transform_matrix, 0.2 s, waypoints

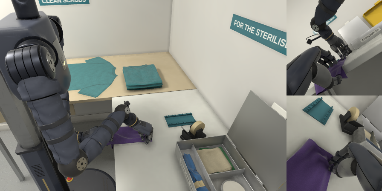R 437 -121 869, 0 0 -100, 97 -23 0, 0, tips 15 38 125, 22 52 126, 4 50 127, -13 47 121, -28 49 109. L 249 -80 860, 80 -20 -56, -55 13 -83, 34, tips 15 -22 124, 21 -71 126, 4 -72 125, -12 -72 122, -28 -74 109. Base. Camera 236 -794 1611, 23 80 -56, 96 -28 -1
right matrix: 0.230 0.973 0.003 0.437 0.973 -0.230 0.004 -0.121 0.004 0.002 -1.000 0.869; gripper: 0.000; thumb: 0.015 0.038 0.125; index: 0.022 0.052 0.126; middle: 0.004 0.050 0.127; ring: -0.013 0.047 0.121; little: -0.028 0.049 0.109
left matrix: -0.240 -0.547 0.802 0.249 -0.971 0.133 -0.200 -0.080 0.003 -0.827 -0.563 0.860; gripper: 0.034; thumb: 0.015 -0.022 0.124; index: 0.021 -0.071 0.126; middle: 0.004 -0.072 0.125; ring: -0.012 -0.072 0.122; little: -0.028 -0.074 0.109
base: 0.000 0.000 0.000

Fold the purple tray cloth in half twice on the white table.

right matrix: 0.230 0.973 0.003 0.437 0.973 -0.230 0.004 -0.121 0.004 0.002 -1.000 0.868; thumb: 0.016 0.051 0.122; index: 0.021 0.045 0.123; middle: 0.004 0.044 0.125
left matrix: -0.240 -0.547 0.802 0.237 -0.971 0.133 -0.200 -0.078 0.003 -0.827 -0.563 0.859; gripper: 0.033; middle: 0.004 -0.072 0.126; little: -0.027 -0.073 0.109
